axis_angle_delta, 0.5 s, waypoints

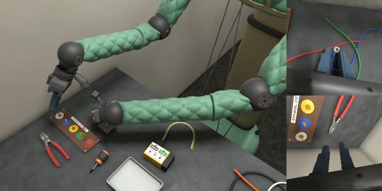R 975 -214 930, 55 2 -84, 59 70 40, 22. L 810 -201 796, -5 -77 -64, -100 6 1, 17. Camera 1057 433 1585, -42 -54 -73, -79 61 0

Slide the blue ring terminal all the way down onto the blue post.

right position: 0.0 0.0 0.0; rotation: -0.96 0.17 -0.21 0.1
left position: 0.0 0.0 0.0; rotation: 0.69 0.11 0.71 0.1; gripper: 0.0
